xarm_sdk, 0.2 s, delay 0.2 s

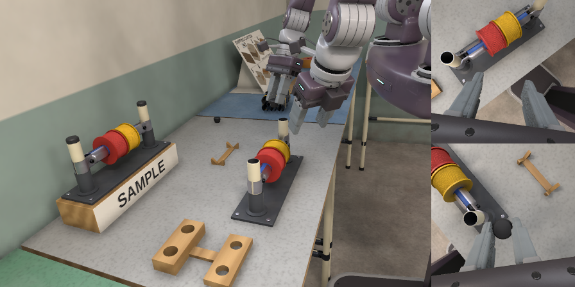R 392 -92 182, 27 29 -92, 73 -69 0, 27. L 311 192 215, 24 -39 -89, -85 -52 0, 56. Base. Camera 341 853 476, 23 -88 -41, -97 -21 -10
right.set_servo_cartesian([391.8, -92.3, 181.5, -179.9, -23.3, 46.7])
right.set_gripper_position(243)
left.set_servo_cartesian([311.0, 191.5, 215.5, -179.9, -27.5, -58.7])
left.set_gripper_position(505)
base.move(0.0, 0.0, 0.0)

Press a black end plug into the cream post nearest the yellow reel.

right.set_servo_cartesian([383.0, -76.1, 179.5, -179.8, -23.3, 46.7])
right.set_gripper_position(0)
left.set_servo_cartesian([311.1, 191.3, 215.5, -179.9, -27.5, -58.7])
base.move(0.2, 0.0, 0.0)
